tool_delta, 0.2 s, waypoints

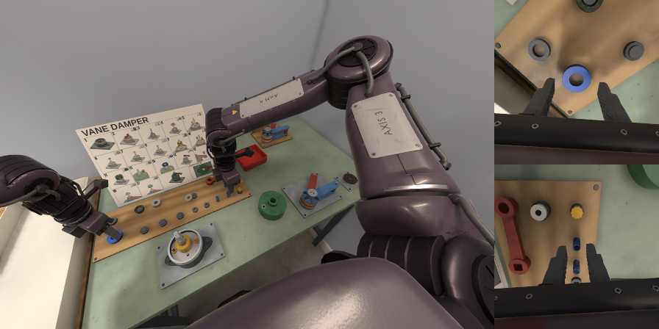R -68 510 365, 0 100 0, 53 0 -85, 25. L -438 527 204, 1 100 0, 95 0 -32, 57. Base. Camera 571, 0 73 69, 100 0 0

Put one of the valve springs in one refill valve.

R499500502500500500500 L500500500 B500500500
